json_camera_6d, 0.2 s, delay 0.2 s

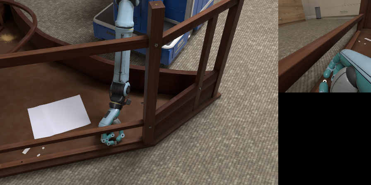R -111 238 1483, 32 93 19, -84 37 -39, 4, tips 20 39 129, 21 71 130, 8 51 81, -12 49 70, -26 48 64. Camera 1287, 2 -69 -72
{"arm": {"position": [-0.111, 0.238, 1.483], "rotation": [0.436, 0.038, -0.899, -0.842, 0.371, -0.392], "gripper": 0.004, "thumb": [0.020, 0.039, 0.129], "index": [0.021, 0.071, 0.130], "middle": [0.008, 0.051, 0.081], "ring": [-0.012, 0.049, 0.070], "little": [-0.026, 0.048, 0.064]}}

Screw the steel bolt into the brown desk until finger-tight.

{"arm": {"position": [-0.111, 0.238, 1.485], "rotation": [0.653, -0.109, -0.750, -0.570, 0.582, -0.581], "gripper": 0.003, "thumb": [0.020, 0.040, 0.129], "index": [0.021, 0.070, 0.130], "middle": [0.008, 0.052, 0.088], "ring": [-0.012, 0.049, 0.077], "little": [-0.026, 0.047, 0.070]}}
